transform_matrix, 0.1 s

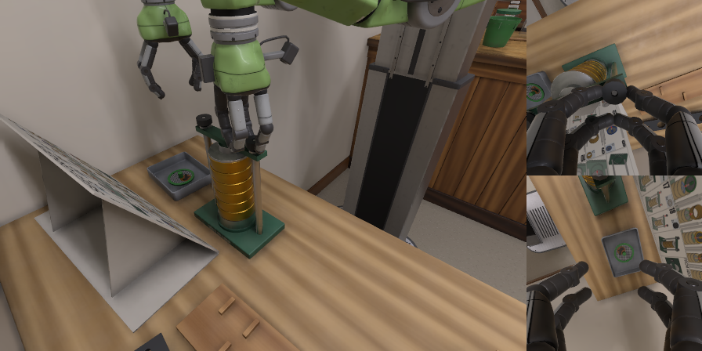R 581 -211 261, 0 0 -100, 97 -24 0, 60, tips 18 -38 147, 18 38 147, -18 38 147, -18 -38 147. L 603 42 239, 0 0 -100, 29 96 0, 24, tips 18 20 147, 18 -20 146, -18 -6 142, -18 6 142. Camera 830 355 464, -51 -61 -60, -75 66 -3
right matrix: 0.236 0.972 0.003 0.581 0.972 -0.236 0.000 -0.211 0.000 0.003 -1.000 0.261; gripper: 0.060; thumb: 0.018 -0.038 0.147; index: 0.018 0.038 0.147; middle: -0.018 0.038 0.147; ring: -0.018 -0.038 0.147
left matrix: -0.956 0.292 0.000 0.603 0.292 0.956 0.004 0.042 0.001 0.004 -1.000 0.239; gripper: 0.024; thumb: 0.018 0.020 0.147; index: 0.018 -0.020 0.146; middle: -0.018 -0.006 0.142; ring: -0.018 0.006 0.142

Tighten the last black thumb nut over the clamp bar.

right matrix: 0.236 0.972 0.003 0.581 0.972 -0.236 0.000 -0.211 0.001 0.003 -1.000 0.261; gripper: 0.061; thumb: 0.019 -0.038 0.147; index: 0.018 0.039 0.147
left matrix: -0.669 0.743 0.001 0.597 0.743 0.669 0.003 0.034 0.002 0.003 -1.000 0.239; gripper: 0.009; thumb: 0.019 0.006 0.141; index: 0.018 -0.001 0.139; middle: -0.018 -0.002 0.139; ring: -0.018 0.001 0.140
